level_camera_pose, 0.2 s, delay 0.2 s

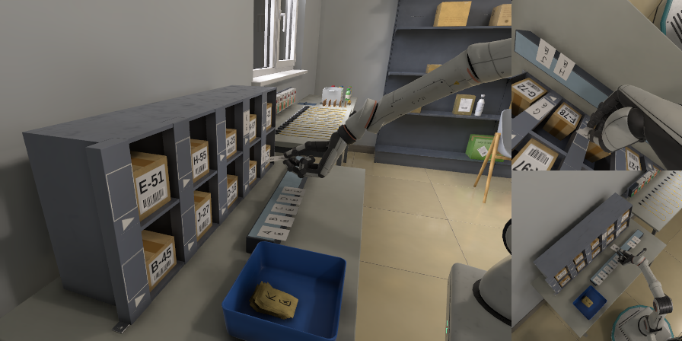R 119 333 981, -94 13 33, 13 99 -3, 0, tips 22 55 176, 34 74 178, 9 76 178, -14 57 91, -30 56 83. Base. Camera 485, 0 36 93, 100 -1 0
R530583495406513533513599497000t500500500i500500500m500500500r500500500l500500500 B500500500

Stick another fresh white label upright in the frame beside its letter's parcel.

R522578493406490534491599505000t500501500i500500501
